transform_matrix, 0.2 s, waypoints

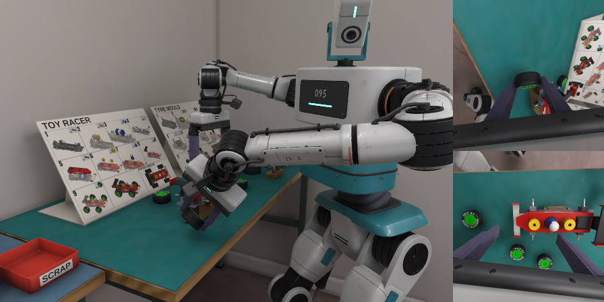R 420 -150 118, 0 0 -100, 87 50 0, 128. L 537 59 65, 7 -67 -74, 56 -59 58, 56. Base. Camera 765 764 392, -39 -89 -22, -92 40 1
right matrix: -0.501 0.865 0.004 0.420 0.865 0.501 -0.002 -0.150 -0.003 0.002 -1.000 0.118; gripper: 0.128
left matrix: 0.826 0.560 0.070 0.537 0.455 -0.587 -0.669 0.059 -0.334 0.584 -0.740 0.065; gripper: 0.056
base: 0.000 0.000 0.000

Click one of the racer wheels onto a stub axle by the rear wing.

right matrix: -0.501 0.865 0.004 0.420 0.865 0.501 -0.002 -0.150 -0.004 0.003 -1.000 0.118
left matrix: 0.944 0.314 0.098 0.525 0.306 -0.729 -0.613 0.063 -0.121 0.609 -0.784 0.067; gripper: 0.046
